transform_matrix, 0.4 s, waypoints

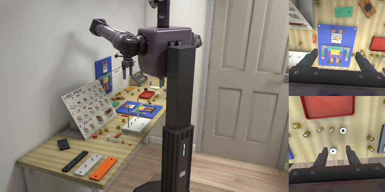R 473 -379 111, 0 0 -100, 51 -86 0, 47. L 443 -12 262, 0 0 -100, 51 -86 0, 100. Base. Camera -1095 1026 766, 74 -58 -34, -61 -79 1
right matrix: 0.861 0.509 0.001 0.473 0.509 -0.861 0.002 -0.379 0.002 -0.001 -1.000 0.111; gripper: 0.047
left matrix: 0.859 0.512 0.002 0.443 0.512 -0.859 -0.001 -0.012 0.002 0.002 -1.000 0.262; gripper: 0.100
base: 0.000 0.000 0.000

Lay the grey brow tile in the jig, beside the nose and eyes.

done
